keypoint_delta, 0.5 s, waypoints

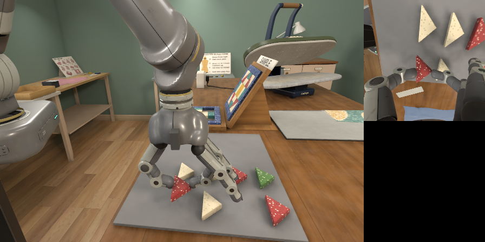R -10 287 366, 2 100 0, 100 -2 -7, 31, tips 0 -29 158, 30 111 168, 0 25 160, -30 108 170. Base. Camera 340, -1 36 93, 100 4 0

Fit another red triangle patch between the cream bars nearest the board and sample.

R513482563516501489484501513t500502499i500496501m500496498r500498501 B500500500
